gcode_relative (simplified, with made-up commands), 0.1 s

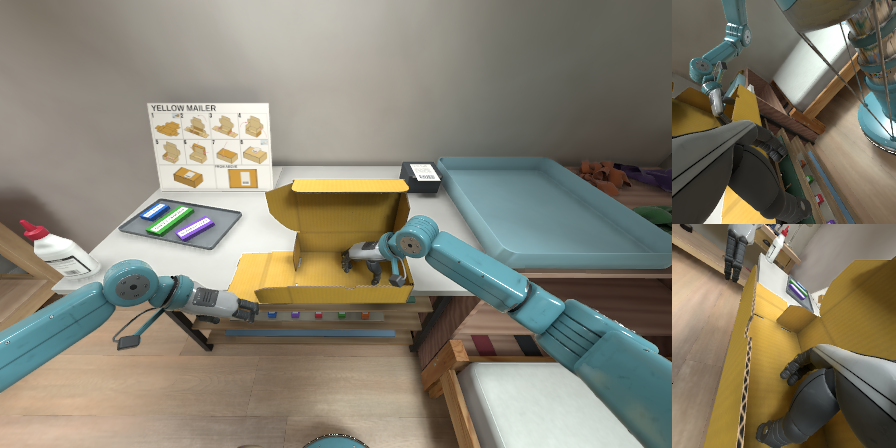R 494 -68 916, 1 0 -100, 55 83 0, 67, tips 15 6 124, 21 88 125, 4 87 125. L 375 242 909, 18 1 -98, -8 100 0, 66, tips 15 -6 124, 21 -87 125, 4 -88 125. Base. Head 0 42. Camera 131 0 1429, 74 0 -67, 0 -100 0

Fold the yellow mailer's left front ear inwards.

T1 G91 G1 X0.0 Y0.0 Z0.0 A0.0 B0.0 C0.0 S69.2
T2 G91 G1 X0.0 Y-1.1 Z-0.5 A0.0 B0.0 C0.0 S65.9
